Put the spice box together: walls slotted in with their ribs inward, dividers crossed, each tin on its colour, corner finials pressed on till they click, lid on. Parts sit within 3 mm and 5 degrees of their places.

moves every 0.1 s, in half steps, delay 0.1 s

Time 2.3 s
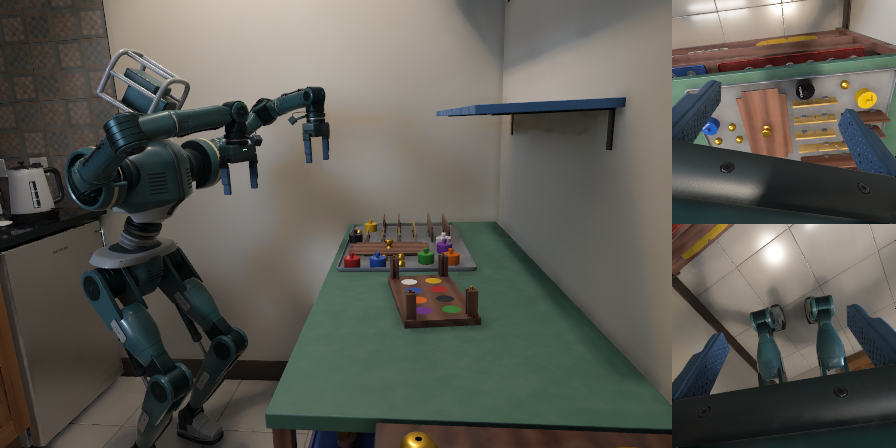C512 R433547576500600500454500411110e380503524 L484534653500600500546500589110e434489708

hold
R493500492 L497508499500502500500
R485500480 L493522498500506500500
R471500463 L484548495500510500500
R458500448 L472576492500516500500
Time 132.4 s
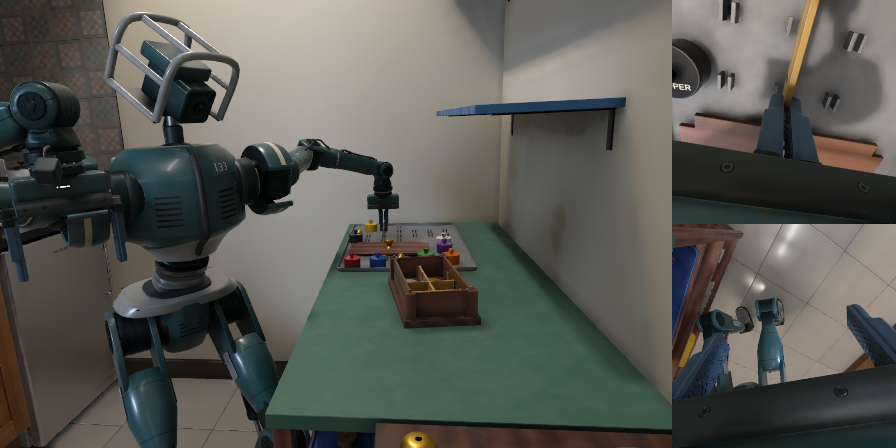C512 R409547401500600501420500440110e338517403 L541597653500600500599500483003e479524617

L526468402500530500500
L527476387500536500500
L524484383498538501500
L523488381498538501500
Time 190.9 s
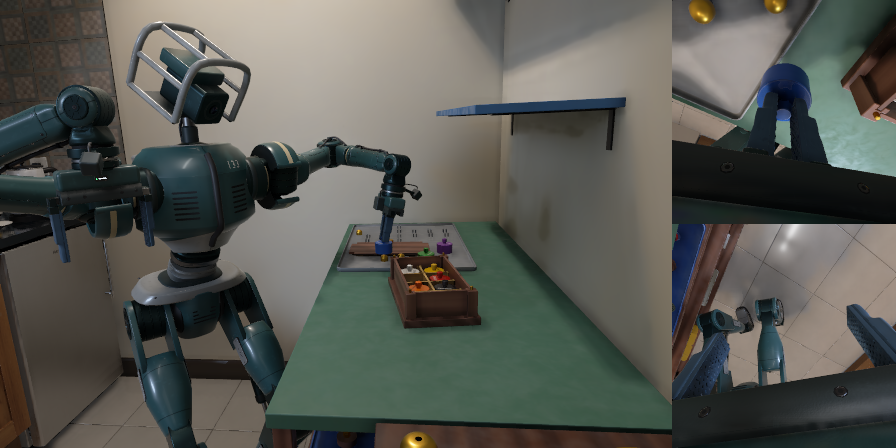C512 R411547421500600501420500440110e341518424 L533584566480598497519501402013e501527629

L527462399498510501500
L528474395500512500500
L529490392500514500500
L528500395500514500500
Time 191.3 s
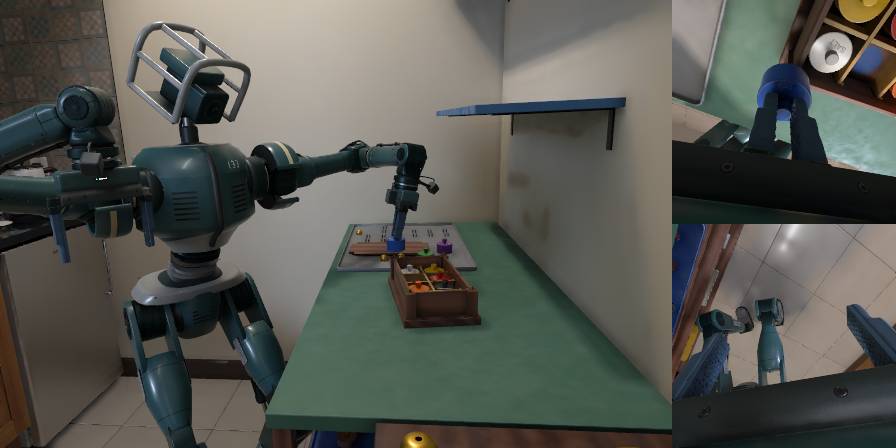C512 R411547421500600501420500440110e341518424 L540578543479598498510501400013e522532613

L526504404500512500500
L523508413499510498500
L517506436499506498500
L511504461498504501500
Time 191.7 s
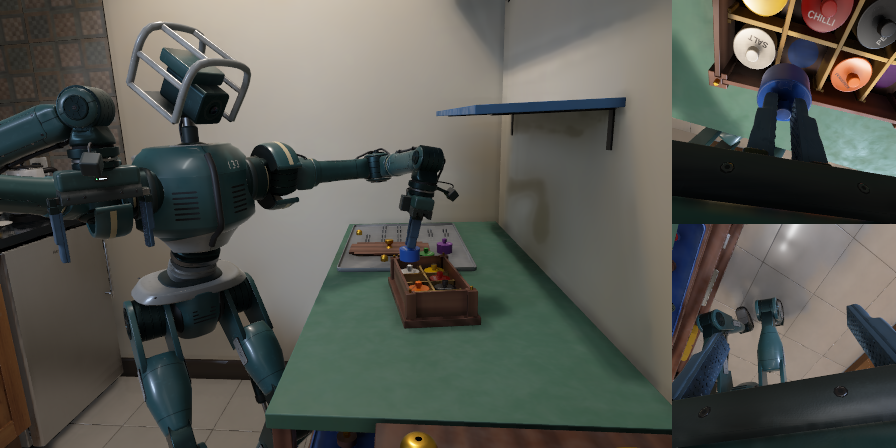C512 R411547421500600501420500440110e341518424 L545580525479598501502501400013e533537595

L505500484
hold
L500500500
hold
hold
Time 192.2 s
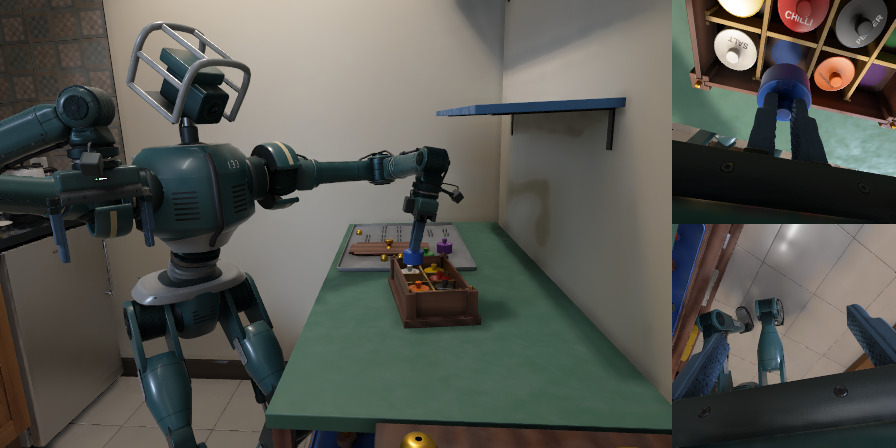C512 R411547421500600501420500440110e341518424 L545580523479598500501500400013e534538593

hold
L501510502
L501522502502500499500
L501532502
L500538500
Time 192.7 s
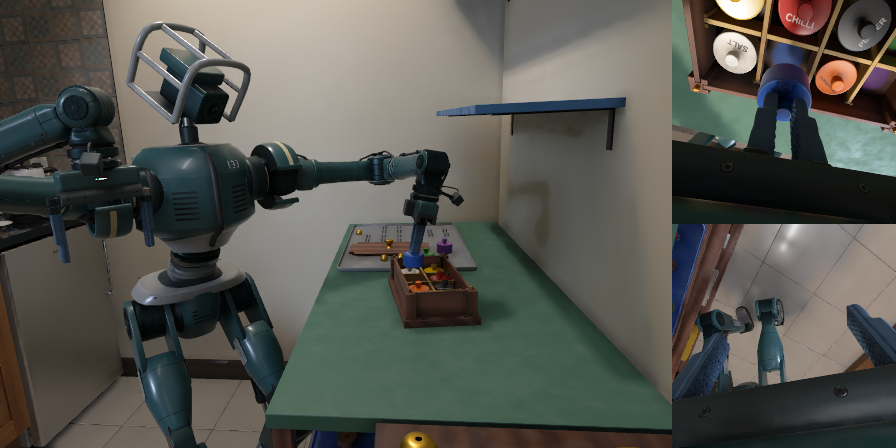C512 R411547422500600501420500440110e341518424 L545583523479598500501501400013e534538593

L500544500
L500546500
L500542500
L501538502
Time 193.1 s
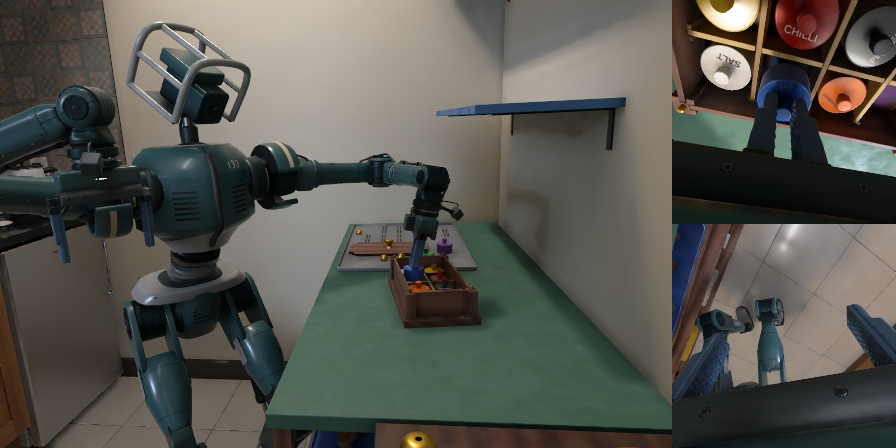C512 R411547421500600501420500440110e341518424 L545593523479598501501501400013e533540593

L500528500
L500516500
L502506499
hold
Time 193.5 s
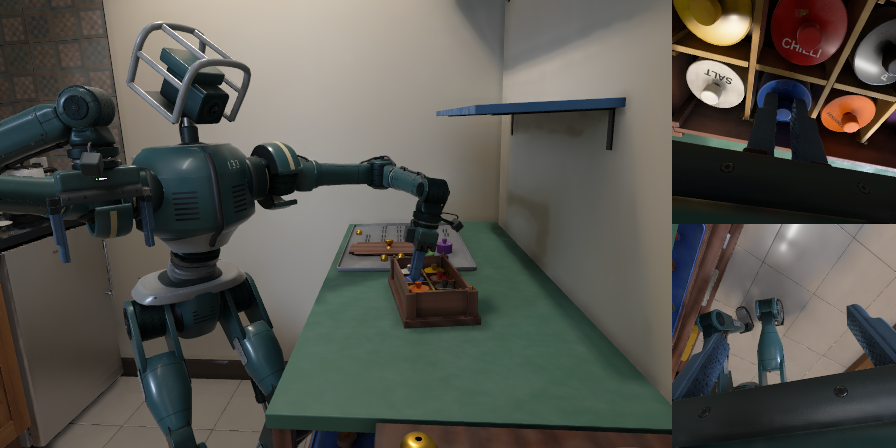C512 R411547421500600501420500440110e341518424 L545598523479598500501501400013e533541593

hold
hold
L500502500500500500510
hold
hold
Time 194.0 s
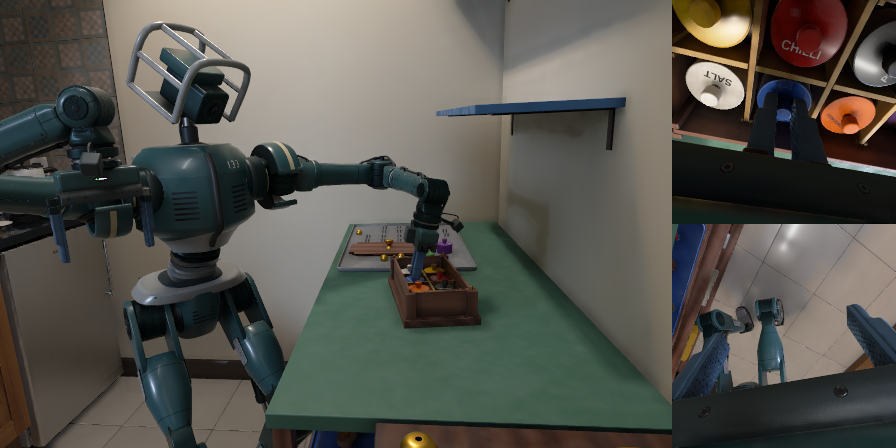C512 R411547422500600501420500440110e341518424 L546598523479598500501501400019e533541593

hold
hold
hold
L500486500
L501470502
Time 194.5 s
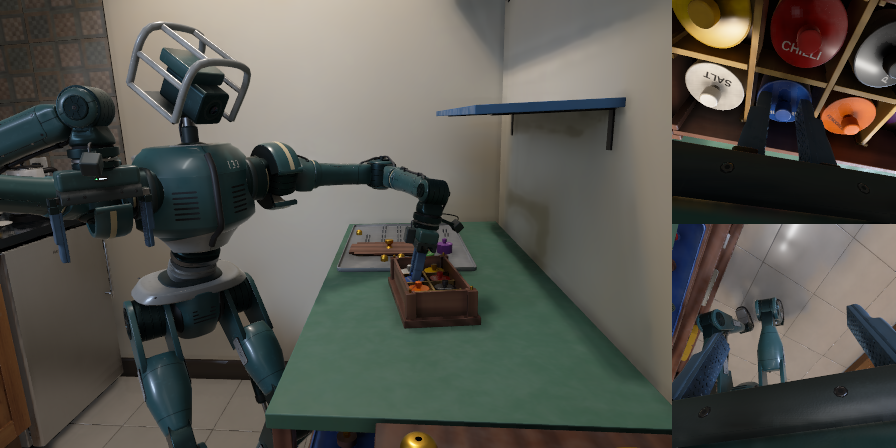C512 R411547421500600501420500440110e341518424 L546597523479598500501501400023e533541594

L505462515499498498500
L509464535499496496503
L519472565500494494500
L529482592499490492500
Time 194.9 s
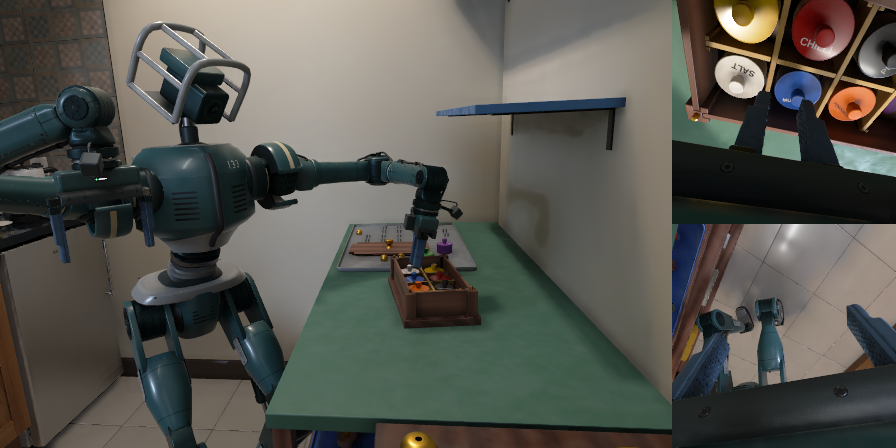C512 R411547421500600501420500440110e341518424 L548590531482598500504500400026e530537601

L533492605499488492500
L532498609501488491504e447472571
L533504611503488489500e445482564
L535510611501488489500e444482555
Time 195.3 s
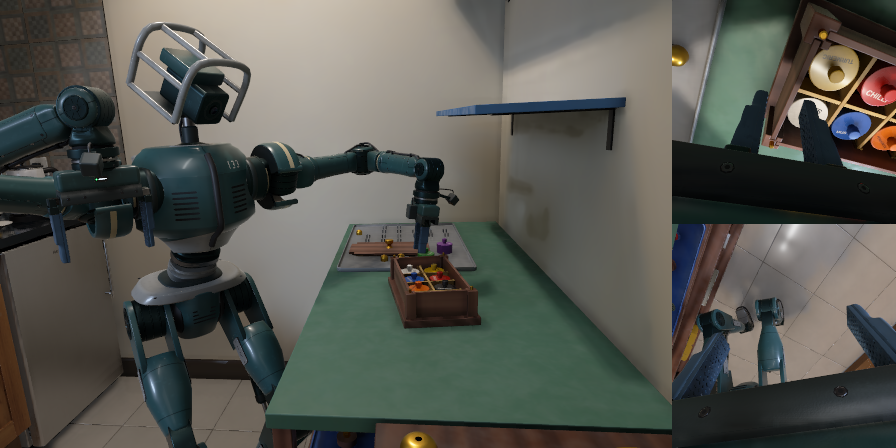C512 R411547421500600501420500440110e341518424 L555589555489599498514500401030e518531617

L535516611501488491500
L532520609503488491500
L530518602503488491500
L527516592503490491500
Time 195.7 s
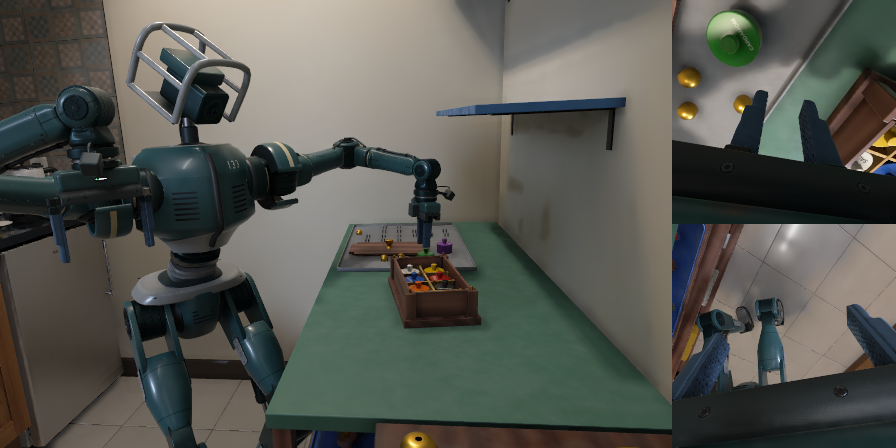C512 R411547422500600501420500440110e341518424 L562593578496600499523500403030e507526626

L519512567502494493500
L513508540501496496500
L506504519
hold
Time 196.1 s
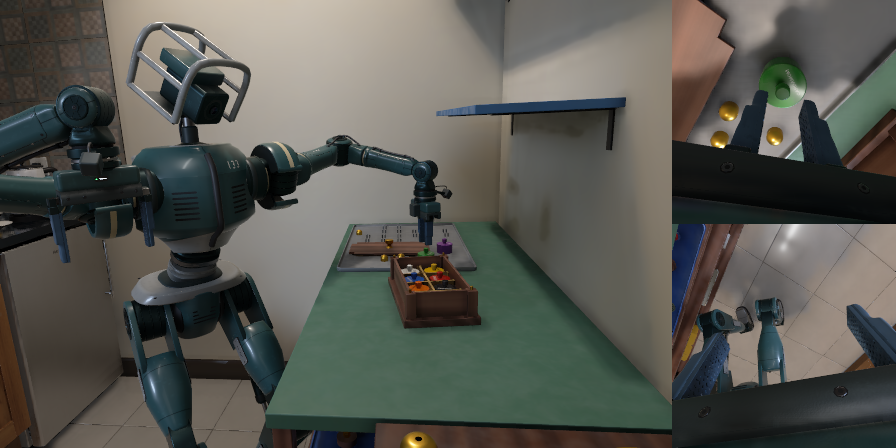C512 R411547422500600501420500440110e341518424 L565595589500600499526499404030e503525628

hold
hold
L501514497
L503528497503500501500
L504532499
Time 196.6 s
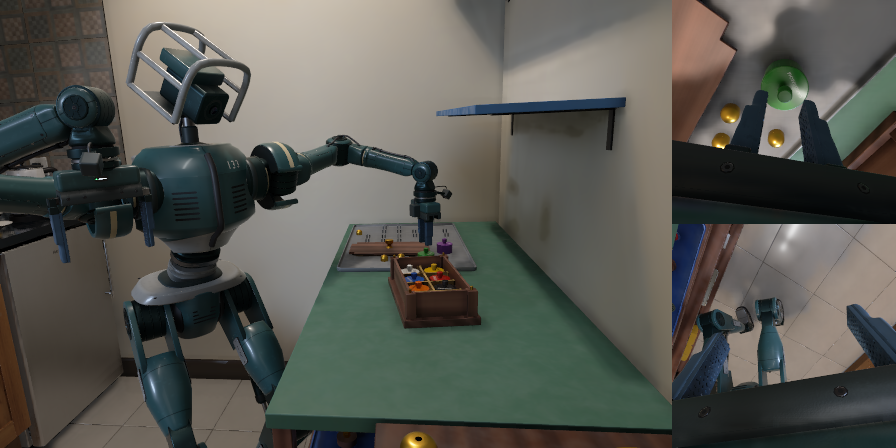C512 R411547422500600501420500440110e341518424 L565597589500600500526500404030e504525627

L502530499
L500518500
hold
hold
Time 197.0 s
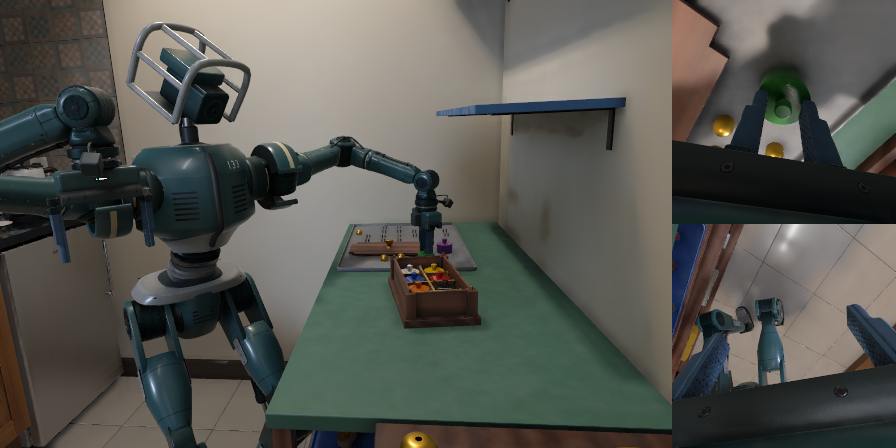C512 R411547422500600501420500440110e341518424 L566602589500600501526501404030e505525626

L500498500500500500479
hold
L500500500
hold
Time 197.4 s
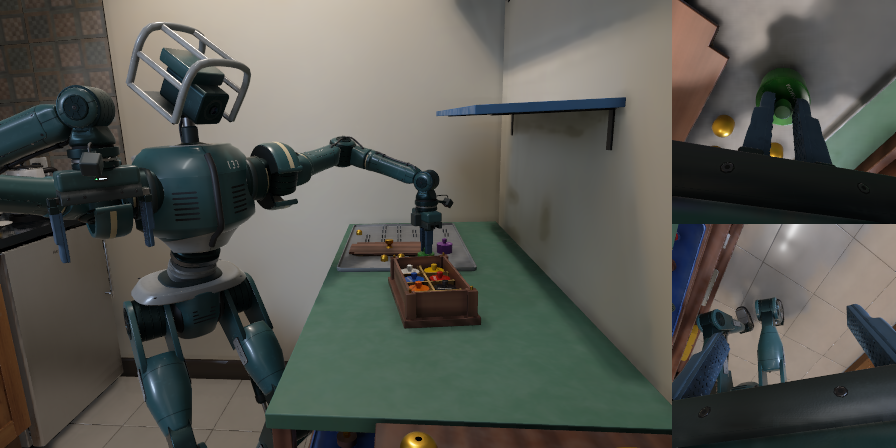C512 R411547422500600501420500440110e341518424 L566602589500600501526501404014e505525626

hold
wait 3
L499486498
L499470492
L498456467500498500500
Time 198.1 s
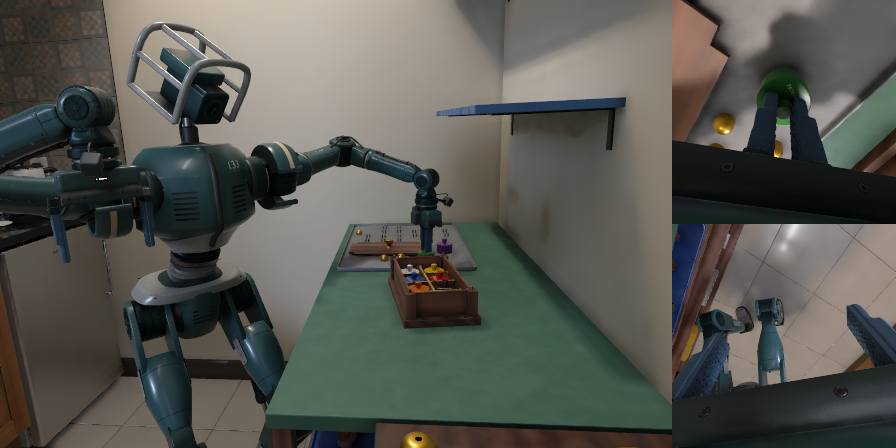C512 R411547422500600501420500440110e341518424 L566599588500600501526501404013e505525627

L497446438500496500500
L498444415500496500500e531516480
L496444403500496500500
L495444399500496500500
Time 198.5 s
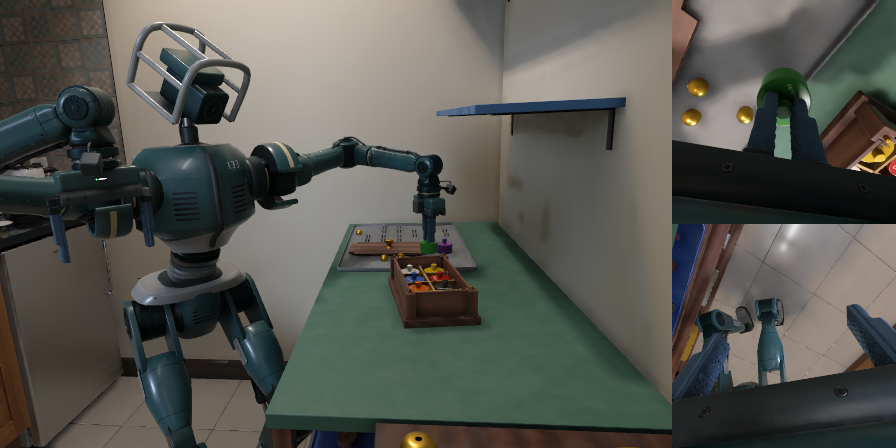C512 R411547422500600501420500440110e341518424 L565586571500600501529501404013e511528622

L497450396500496500500
L495466390498496501500
L495484386498496501500
L495496384500496500500
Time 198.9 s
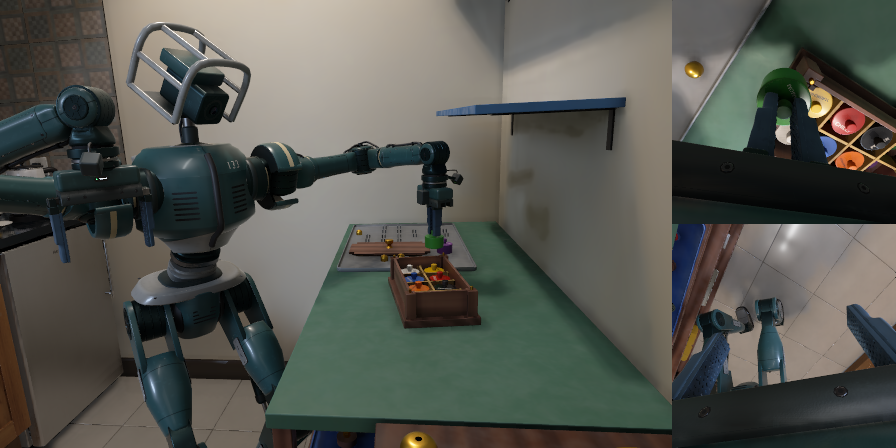C512 R411547422500600501420500440110e341518424 L564578547500600501532501405013e524533609

L495502384500494500500
L494504382
L495504384500496500500e541520403
L495506384499494498500e533514399
